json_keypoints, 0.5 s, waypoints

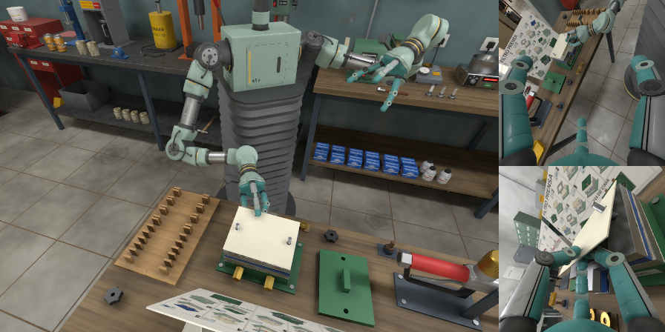R 583 -202 128, 98 -15 -13, -12 8 -99, 0, tips 0 -10 146, 6 4 146, -6 4 146. L 434 220 403, 14 -78 -61, -98 -18 0, 142, tips 0 82 147, 71 -41 147, -71 -41 147. Base. Camera 1038 -381 747, -72 24 -66, 32 95 0
{"right": {"points": [465.7, -183.8, 144.1, 584.4, -202.8, 137.9, 582.0, -201.2, 118.1], "thumb": [0.0, -9.8, 146.3], "index": [6.5, 3.6, 146.3], "middle": [-5.9, 3.5, 145.7]}, "left": {"points": [417.4, 313.3, 476.1, 354.5, 205.1, 403.2, 514.0, 234.1, 402.8], "thumb": [0.0, 82.0, 146.6], "index": [71.1, -41.0, 146.5], "middle": [-71.1, -41.0, 146.5]}, "base": [0.0, 0.0, 0.000]}

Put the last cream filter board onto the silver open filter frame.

{"right": {"points": [474.2, -188.1, 168.1, 586.0, -203.2, 126.2, 577.9, -200.3, 108.1], "thumb": [0.0, -0.8, 141.5], "index": [-4.6, -2.4, 139.3], "middle": [4.1, -2.5, 139.7]}, "left": {"points": [417.5, 312.6, 476.2, 354.7, 204.5, 403.1, 514.2, 233.5, 403.0]}, "base": [0.2, 0.1, 0.000]}
